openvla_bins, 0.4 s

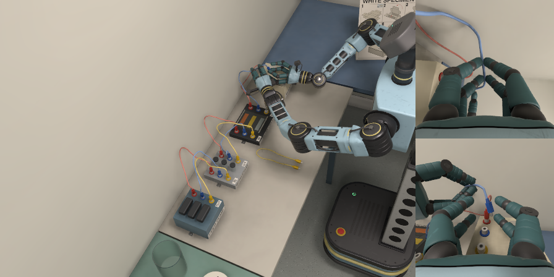R 301 -318 2115, -94 -24 24, 34 -76 56, 34, tips 19 -25 131, 19 25 131, -19 25 131, -19 -25 131. L 225 -319 2083, -28 -75 60, -22 -55 -80, 0, tips 18 4 132, 19 -10 132, -19 -8 133, -19 8 132. Base. Camera 1615, -13 -62 -77

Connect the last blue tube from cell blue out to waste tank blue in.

149 129 117 128 128 128 80 128 128 128 128 128 128 128 128 128 128 128 128 128 128 128 128 128 128 0 128 128 128 128 128 128 128 128 128 128 128 128 128 128 128
